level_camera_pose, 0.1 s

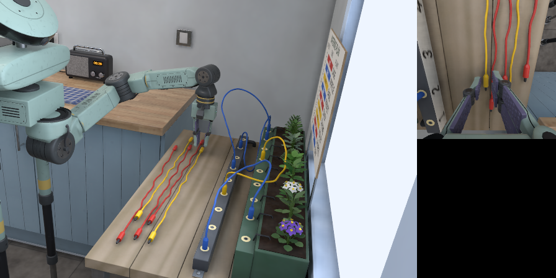R 30 577 1308, 0 100 0, -98 0 21, 21. Base. Camera 628, 4 40 92, 100 -10 0
R508644577500600500402500521021 B500500500

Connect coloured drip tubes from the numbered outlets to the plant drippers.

R508645577500600500402500521018
